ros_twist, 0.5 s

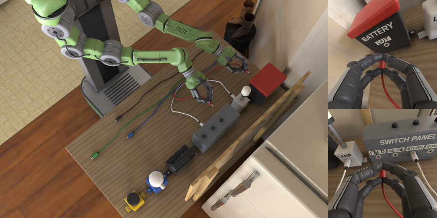R 655 132 81, 82 1 -57, -4 -100 -8, 0, tips 18 -4 145, 18 4 145, -18 9 147, -18 -9 146. L 653 381 79, 78 37 -50, 3 -82 -57, 0, tips 18 4 145, 18 -5 145, -18 -9 147, -18 9 147. Base. Camera 982 -426 1469, -29 25 -92, 68 74 -2

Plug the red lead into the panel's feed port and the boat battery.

right_twist: {linear: {x: 0.031, y: 0.016, z: -0.028}, angular: {x: 0.00, y: 0.00, z: 0.04}}
right_gripper: {position: 0.000}
right_thumb: {thumb_x: 0.000, thumb_y: 0.000, thumb_z: 0.000}
right_index: {index_x: 0.000, index_y: 0.000, index_z: 0.000}
right_middle: {middle_x: 0.000, middle_y: 0.000, middle_z: 0.000}
right_ring: {ring_x: 0.000, ring_y: 0.000, ring_z: 0.000}
left_twist: {linear: {x: 0.030, y: 0.003, z: -0.029}, angular: {x: 0.00, y: 0.01, z: -0.02}}
left_gripper: {position: 0.000}
left_thumb: {thumb_x: 0.000, thumb_y: 0.000, thumb_z: 0.000}
left_index: {index_x: 0.000, index_y: 0.000, index_z: 0.000}
left_middle: {middle_x: 0.000, middle_y: 0.000, middle_z: 0.000}
left_ring: {ring_x: 0.000, ring_y: 0.000, ring_z: 0.000}
cmd_vel: {linear: {x: 0.000, y: 0.000}, angular: {z: 0.000}}
